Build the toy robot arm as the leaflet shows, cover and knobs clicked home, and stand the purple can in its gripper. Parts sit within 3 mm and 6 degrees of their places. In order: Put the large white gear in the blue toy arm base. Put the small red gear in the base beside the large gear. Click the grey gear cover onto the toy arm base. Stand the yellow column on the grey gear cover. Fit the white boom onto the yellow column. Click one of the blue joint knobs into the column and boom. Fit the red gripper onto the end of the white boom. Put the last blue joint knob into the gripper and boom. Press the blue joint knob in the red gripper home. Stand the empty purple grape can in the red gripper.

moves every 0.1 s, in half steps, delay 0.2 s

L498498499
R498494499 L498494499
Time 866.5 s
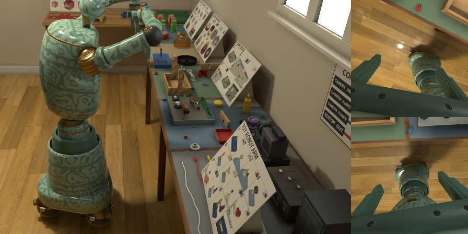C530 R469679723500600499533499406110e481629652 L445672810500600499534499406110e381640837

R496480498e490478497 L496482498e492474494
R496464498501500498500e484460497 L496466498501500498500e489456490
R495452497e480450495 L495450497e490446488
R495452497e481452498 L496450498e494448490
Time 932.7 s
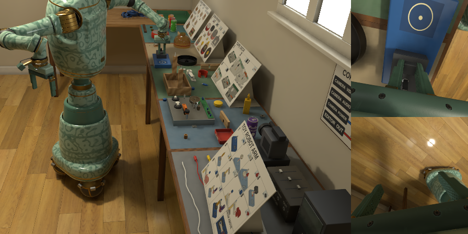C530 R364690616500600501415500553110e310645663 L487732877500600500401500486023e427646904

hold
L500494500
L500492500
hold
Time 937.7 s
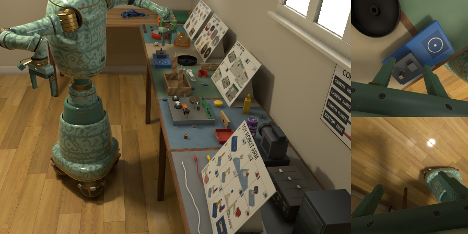C530 R364690616500600501415500553110e310645663 L497712875507600498446502416063e427642904

L522466495495434496500
L515474496497456496500
L507486499498476499500
hold
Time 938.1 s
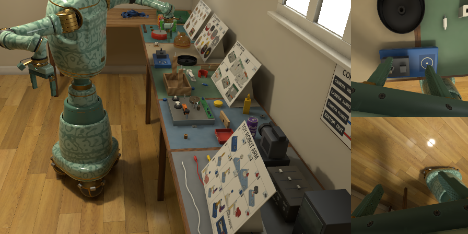C530 R364690616500600501415500553110e310645663 L502704874511599500492500400066e429640903

L500500500
hold
hold
B501499500
B503496500
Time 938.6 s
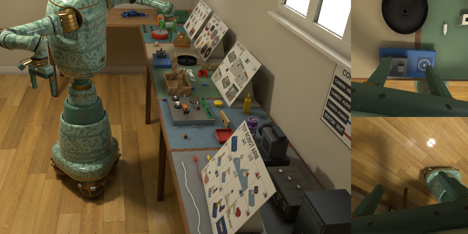C530 R364690616500600501415500553110e310645663 L502703874511599500496500400066e430640903

B506493500
B508491500
B510489500
B513486500
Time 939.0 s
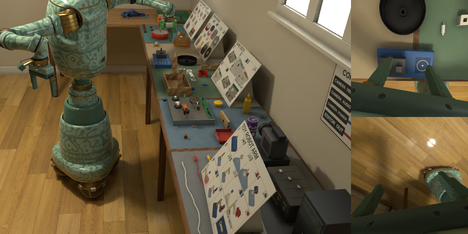C530 R365690613500600501415500553110e312645660 L504703871511599500495500400066e431640900

B516483500
B517480500
B519478500
B522476500
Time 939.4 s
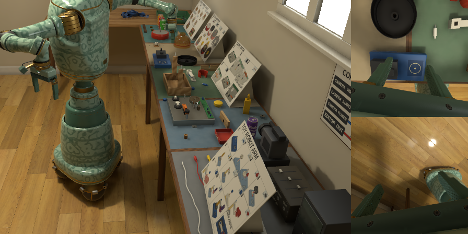C530 R370690605500600501415500553110e316645652 L509704863511599499495500400066e436640892

B524473500
B525471500
B528469501
B529468501
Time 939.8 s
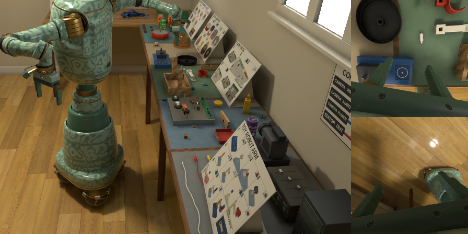C530 R378690592500600501415500553110e324645639 L516704850511599499495500400066e444640879

B530466500
B532463500
B534462500
B535461500
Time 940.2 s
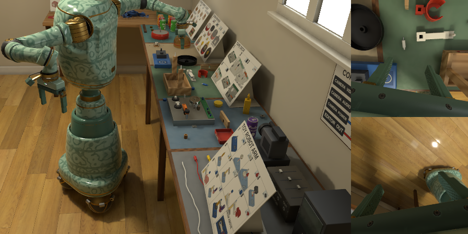C530 R388690575500600501415500553110e334645622 L526704833511599499496500400066e453640862

B536460500
B536459500
B537459500
B538458500
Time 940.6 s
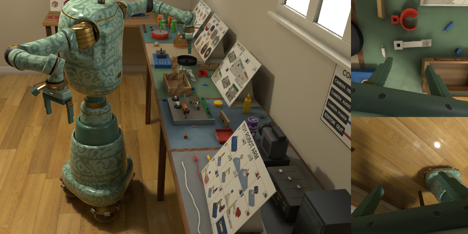C530 R400690556500600501415500553110e346645603 L538704813511599500496500400066e465640842

B538457500
B539456501
B538457501
B538457500
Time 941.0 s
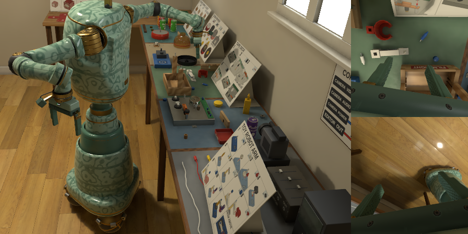C530 R412690534500600501415500552110e358645581 L550704792511599500496500400066e477640821

B538457500
B538458500
B538458500
B537459500
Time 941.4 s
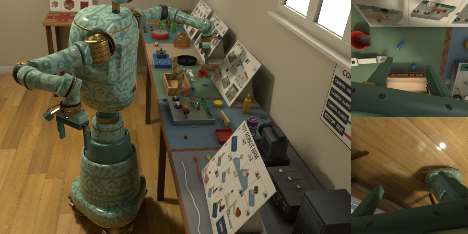C530 R425690513500600501415500552110e371645560 L562703771511599500496500400066e490640800

B536459500
B535460500
B534461500
B533463500
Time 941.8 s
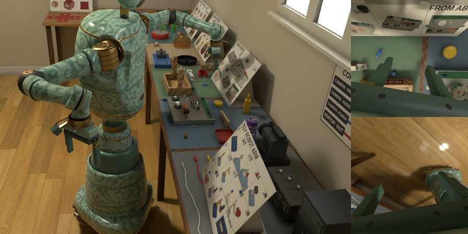C530 R437690493500600501415500552110e383645540 L574703751511599500496500400066e502640780

B532465501
B530467501
B528468500
B526470500
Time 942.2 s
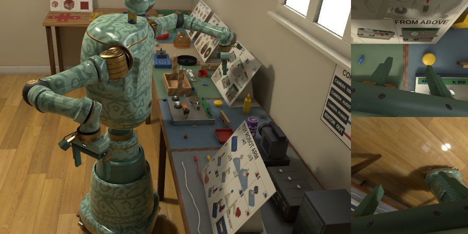C530 R448690475500600501415500552110e394645522 L585704734511599500496500400066e512640762

B525472500
B523474500
B521477500
B519479500
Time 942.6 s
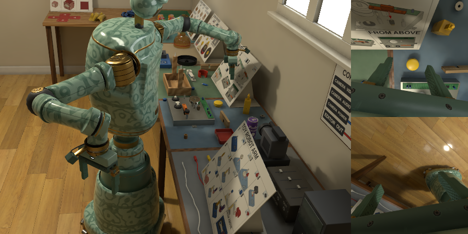C530 R456690461500600501415500552110e402645508 L593704719511599500496500400066e520640748

B516481500
B514484500
B512487500
B510489500
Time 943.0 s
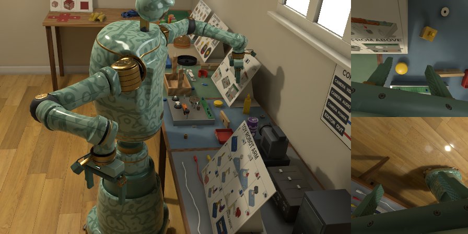C530 R461690452500600501415500552110e407645499 L598703710511599500496500400066e526640739

B507492500
B504495500
hold
hold
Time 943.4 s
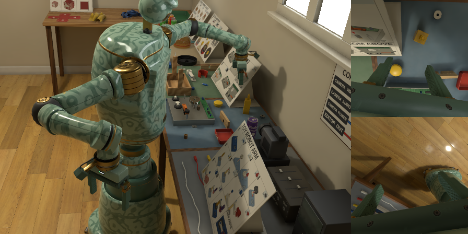C530 R464690448500600501415500552110e410645495 L601703706511599500496500400066e528640735

hold
hold
L504502495501486498500
L511506492502468496500
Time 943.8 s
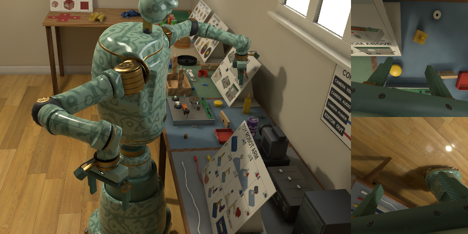C530 R464690448500600501415500552110e410645495 L601704706511599500496500400066e528640735

L518512486502450496500
L524514483504434495500
L527516480504424495500
L527516480503420493500
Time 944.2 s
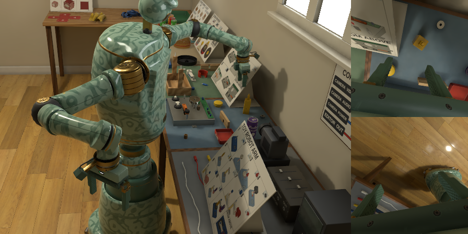C530 R464690448500600501415500552110e410645495 L604706703512599506530502405066e533641732

L527518480503418493500
L527518480505418494500
L526516479505424494500e544498459
L520514481503432493500
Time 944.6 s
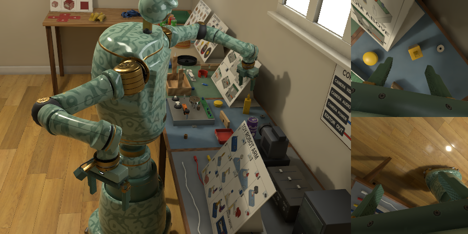C530 R464690448500600501415500552110e410645495 L610710699509598515579502439066e542642724

L515510487503448495500
L511506492502466496500
L504502495501482498500
L501500498
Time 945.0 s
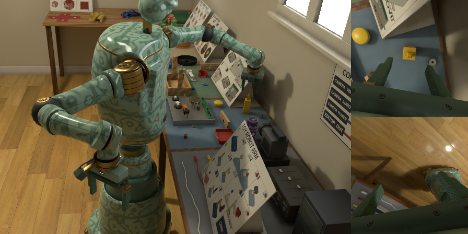C530 R464690448500600501415500552110e410645495 L614712696505598520597500474066e549642718

hold
hold
L497518505500496500492
L497536512500492500500
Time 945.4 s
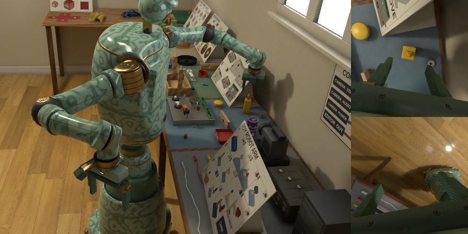C530 R464690448500600501415500552110e410645495 L614712696505598521597500477066e549642717

L497548514498492499500
L500554513
L501556512501500498500
L501552512
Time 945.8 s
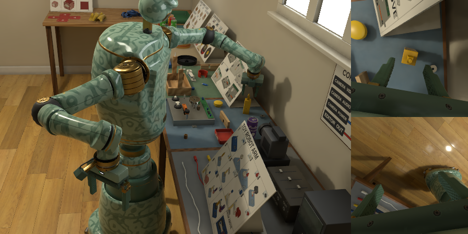C530 R464690448500600501415500552110e410645495 L614722698504598520598500482058e549646717

L502542510
L501532507
L500522504
L499512502
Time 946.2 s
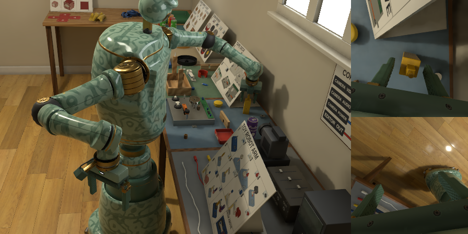C530 R464690448500600501415500552110e410645495 L615732700504598521598500481058e550651715

L499504502
L499502502
hold
L500500500500500500470
